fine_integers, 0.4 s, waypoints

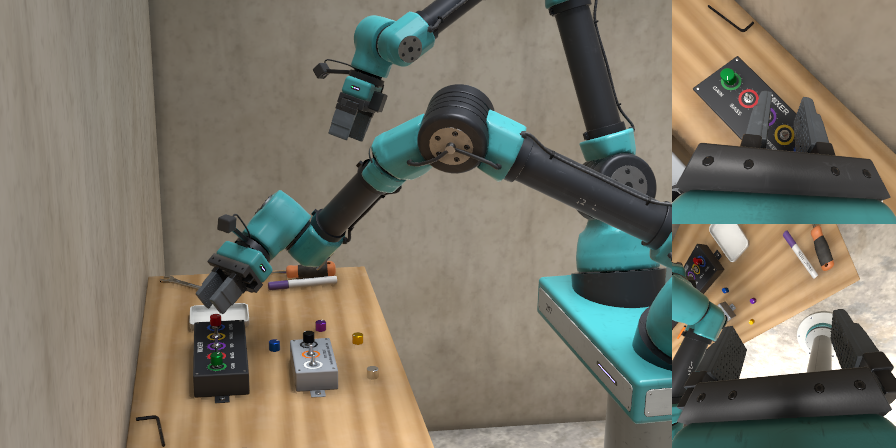R 522 -323 319, 36 9 -93, -45 -85 -26, 94. L 811 -13 117, 67 49 -56, 58 -82 -2, 28. Camera 893 1760 839, -16 -94 -32, -99 17 -1
52219,-32252,31947,-28167,7516,-4892,9400,81053,-1324,11750,-24192,-7547,-12828,2789

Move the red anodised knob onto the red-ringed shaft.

52215,-32274,31941,-28156,7513,-4892,9400,80702,-6620,9997,-23649,-8660,-12611,2789
